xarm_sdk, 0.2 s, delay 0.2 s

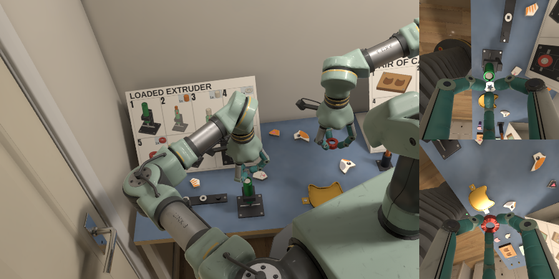R 426 -208 211, -1 0 -100, 15 -99 -1, 28, tips 0 -20 147, 20 12 146, -20 12 146. L 474 35 184, 0 0 -100, 98 19 0, 16, tips 0 18 132, 13 -7 133, -13 -8 133. Base. Camera -168 318 1079, 66 -20 -73, -43 -89 -14
right.set_servo_cartesian([425.6, -208.0, 210.9, -179.7, 0.3, 8.5])
right.set_gripper_position(168)
right.move_thumb(0.0, -19.6, 146.6)
right.move_index(20.1, 11.7, 146.2)
right.move_middle(-20.1, 11.6, 146.1)
left.set_servo_cartesian([474.0, 35.2, 184.4, -179.9, -0.2, 101.0])
left.set_gripper_position(95)
left.move_thumb(0.0, 17.8, 132.5)
left.move_index(13.0, -7.2, 132.9)
left.move_middle(-13.1, -7.6, 132.7)
base.move(0.0, 0.0, 0.0)

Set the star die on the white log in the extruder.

right.set_servo_cartesian([425.6, -208.3, 210.9, -179.7, 0.3, 8.5])
right.set_gripper_position(80)
right.move_thumb(0.0, -11.5, 143.4)
right.move_index(9.2, 6.3, 141.1)
right.move_middle(-9.4, 5.8, 141.8)
left.set_servo_cartesian([472.8, 35.8, 154.4, -179.8, -0.3, 103.9])
left.set_gripper_position(5)
left.move_thumb(0.0, 12.9, 129.9)
left.move_index(5.5, -3.3, 128.3)
left.move_middle(-5.8, -3.5, 128.0)
base.move(0.0, -0.1, 0.0)
